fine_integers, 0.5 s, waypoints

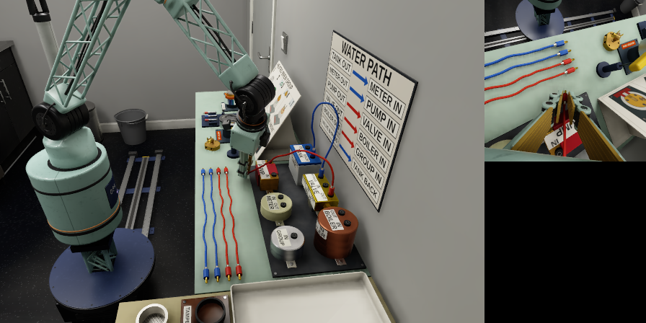R 675 -234 45, -4 33 -94, 50 82 27, 13. Camera 554 -1172 701, 10 83 -55, 99 -12 0
67466,-23351,4502,-7633,-28794,-4754,1338

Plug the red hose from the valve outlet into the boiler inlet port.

71053,-34894,11768,-7759,-31889,-4607,0
